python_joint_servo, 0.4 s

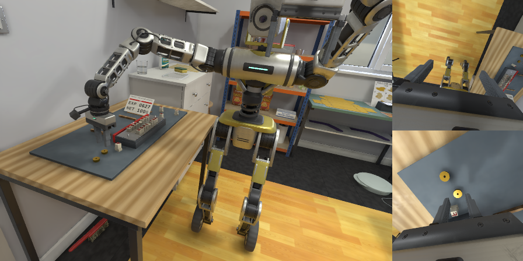R joints -62 119 23 75 -61 55 7, 431 -513 68, 0 0 -100, -20 -98 0, 36. L joints 141 11 -121 63 141 -101 42, 458 83 464, 0 0 -100, 0 -100 0, 110. Torso joints 406. Base. Camera 1000 20 491, -87 -24 -43, -31 95 9
right.servo_j([-1.082, 2.072, 0.396, 1.302, -1.071, 0.961, 0.131])
right.gripper.move(0.036)
left.servo_j([2.468, 0.194, -2.107, 1.096, 2.469, -1.754, 0.739])
left.gripper.move(0.110)
torso.move(0.406)
base.move(0.000, 0.000, 0.000)

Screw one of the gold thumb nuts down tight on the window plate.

right.servo_j([-1.153, 2.175, 0.269, 1.262, -0.882, 0.818, 0.049])
left.servo_j([2.469, 0.195, -2.107, 1.097, 2.469, -1.755, 0.739])
